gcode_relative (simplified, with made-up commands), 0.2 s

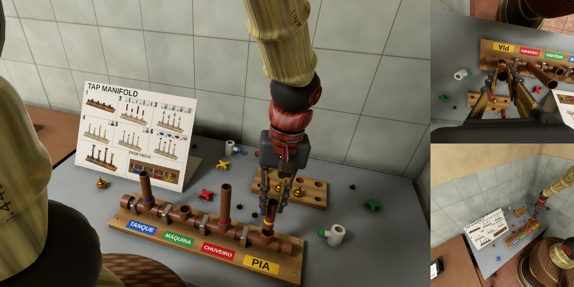R 315 -321 173, -1 1 -100, 17 99 0, 22. Base. Camera -118 -166 638, 82 -4 -57, -4 -100 2

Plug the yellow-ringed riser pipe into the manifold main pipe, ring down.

G91 G1 X-1.8 Y0.0 Z-4.2 A0.0 B0.0 C0.0 S0.0
